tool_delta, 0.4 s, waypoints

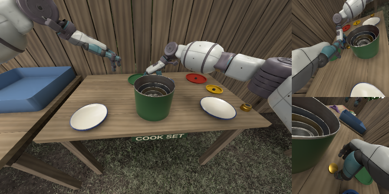R 45 376 612, -3 100 0, -100 -3 -2, 62, tips 21 17 153, 34 99 154, 9 99 154. L -211 199 446, -1 100 0, -72 0 -69, 0, tips 73 -128 91, 30 -112 155, 6 -160 147. Base. Head -4 39. Camera 438, 0 63 77, 100 0 0

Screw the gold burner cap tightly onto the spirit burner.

R509496546501500499499t500500500i500500500m501500500 L500500500t500500500i500500500m500500500 B500500500
